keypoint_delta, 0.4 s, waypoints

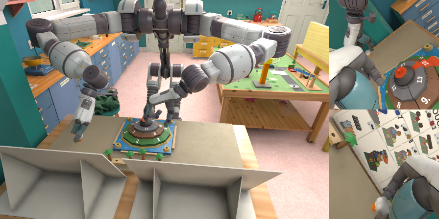R -363 551 704, -44 89 -6, 5 -4 -100, 18, tips 21 33 153, 22 86 154, 9 56 79. L -36 517 750, -17 98 -10, 99 16 -6, 40, tips 21 -17 153, 21 -99 155, 9 -55 92. Base. Camera 648, 0 52 85, 100 0 0

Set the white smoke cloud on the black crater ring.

R653462557500499480501501510t501513497i501488497m500500500 L614528417423490486448468522t500500500i500500500m500500500 B500500500
